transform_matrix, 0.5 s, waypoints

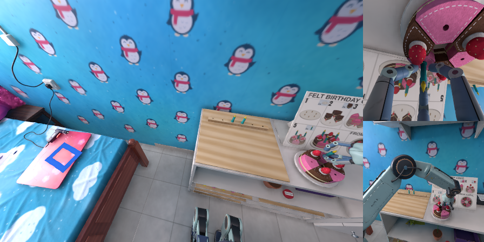R 444 -397 84, 44 17 -88, 11 97 24, 25, tips 0 -21 146, 18 11 146, -17 10 146. Base. Camera 58 226 615, 63 14 -77, 21 -98 0
matrix: -0.892 0.106 0.440 0.444 0.197 0.966 0.166 -0.397 -0.408 0.235 -0.882 0.084; gripper: 0.025; thumb: 0.000 -0.021 0.146; index: 0.018 0.011 0.146; middle: -0.017 0.010 0.146
base: 0.000 0.000 0.000

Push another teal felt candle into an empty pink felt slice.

matrix: -0.891 0.106 0.440 0.444 0.197 0.966 0.166 -0.397 -0.408 0.235 -0.882 0.109; gripper: 0.026; index: 0.018 0.010 0.147; middle: -0.017 0.011 0.146
